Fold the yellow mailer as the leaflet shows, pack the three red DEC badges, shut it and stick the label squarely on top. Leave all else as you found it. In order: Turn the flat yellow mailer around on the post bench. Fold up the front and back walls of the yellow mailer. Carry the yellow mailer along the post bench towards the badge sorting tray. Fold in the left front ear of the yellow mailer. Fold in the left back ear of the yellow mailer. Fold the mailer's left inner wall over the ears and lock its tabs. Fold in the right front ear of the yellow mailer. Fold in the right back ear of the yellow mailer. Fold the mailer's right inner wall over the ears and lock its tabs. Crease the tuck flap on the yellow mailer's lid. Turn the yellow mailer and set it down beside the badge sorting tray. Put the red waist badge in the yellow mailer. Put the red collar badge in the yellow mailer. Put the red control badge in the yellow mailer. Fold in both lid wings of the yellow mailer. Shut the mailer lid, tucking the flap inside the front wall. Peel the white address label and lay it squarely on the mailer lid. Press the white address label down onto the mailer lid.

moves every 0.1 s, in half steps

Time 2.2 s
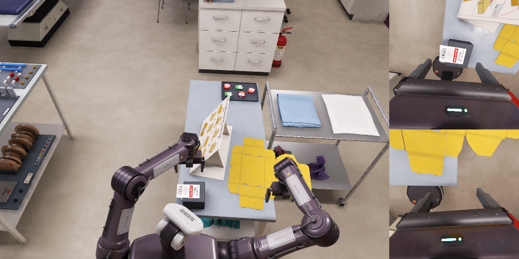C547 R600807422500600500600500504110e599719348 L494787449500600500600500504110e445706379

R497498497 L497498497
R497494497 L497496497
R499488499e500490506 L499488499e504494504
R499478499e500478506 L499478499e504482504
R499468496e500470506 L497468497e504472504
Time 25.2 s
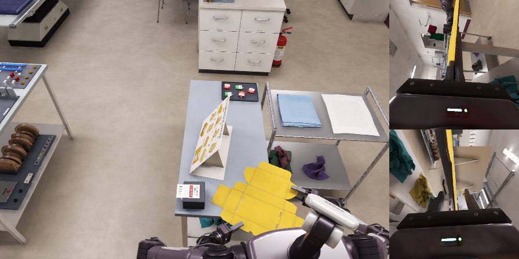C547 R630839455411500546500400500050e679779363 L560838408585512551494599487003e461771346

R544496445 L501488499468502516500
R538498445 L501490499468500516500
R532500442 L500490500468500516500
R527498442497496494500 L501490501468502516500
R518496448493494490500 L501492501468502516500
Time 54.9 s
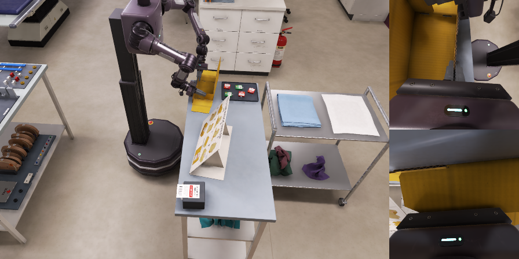C547 R520828638592535482519499598002e490736598 L507831680490585448402501519003e486730773

R499502499
hold
L499500499501500501512
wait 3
L499498499
hold
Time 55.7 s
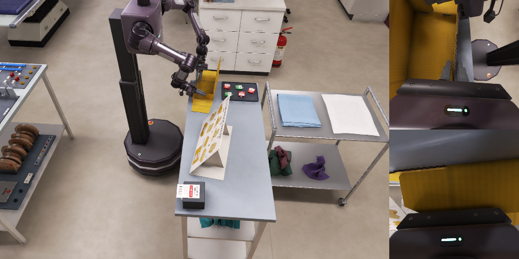C547 R520828638592535482519499598002e490736598 L507831680490585448402500519015e486730772

L500494503497500500500
L502470521493500501500
L503444542489500503500
L499440555489502503500
L489454559493502501500
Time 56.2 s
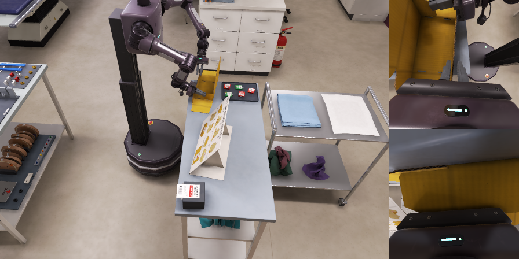C547 R520828638592535482519499598002e490736598 L508821689488581442402500520015e479724780

L472474562
L458492562503500500500
L469500540
hold
hold
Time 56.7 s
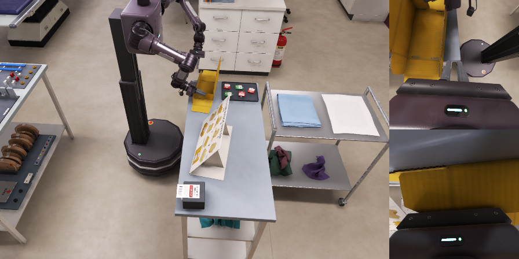C547 R520828638592535482519499598002e490736598 L501818701488581442402500520015e469718788

hold
L499498499
hold
L503520508501500499500
L511560525
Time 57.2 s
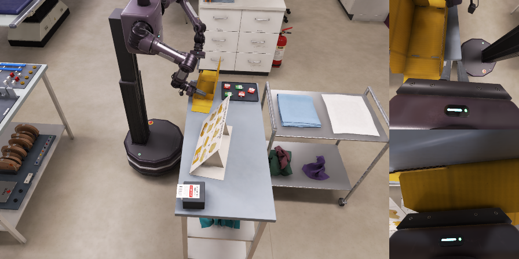C547 R520828638592535482519499598002e490736598 L502820702488581443402500520015e470719787

L523576528503500500500e528526480
L540560517504498499500e537524474
L557532497e541522470
L565512477e546520464
L561500456
